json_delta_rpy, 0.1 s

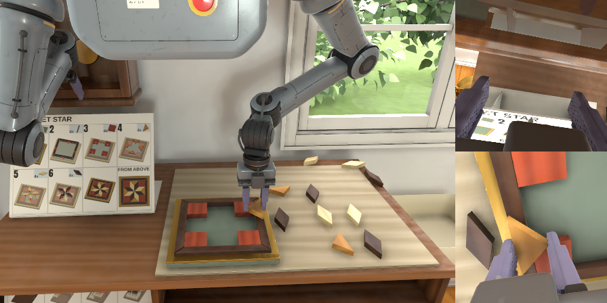R 86 -177 75, 0 0 -100, -1 100 0, 37. L 335 381 323, 56 0 -83, 0 -100 0, 94. Base. Camera -678 -65 595, 90 -5 -42, -5 -100 0

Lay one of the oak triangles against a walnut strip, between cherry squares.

{"right": {"position": {"x": -6.2, "y": 4.8, "z": -1.5}, "grip": 0.29}}
